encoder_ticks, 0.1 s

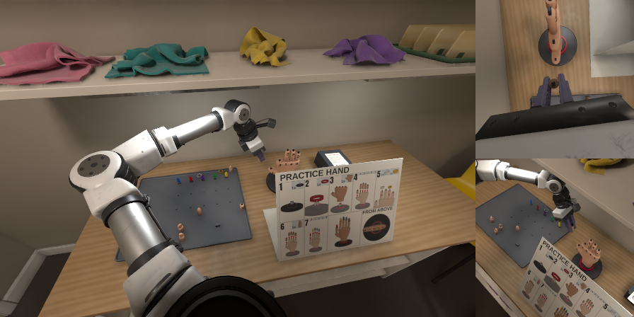R joints -42 98 85 104 72 69 21, 738 -182 184, 6 -42 -90, -99 -15 1, 16. Torso joints 631. Base. Camera 253 -13 629, 73 -12 -67, -16 -99 0
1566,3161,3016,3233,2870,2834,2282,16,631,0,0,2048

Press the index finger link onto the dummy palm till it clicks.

1650,3156,3010,3162,2843,2874,2380,0,631,0,0,2048
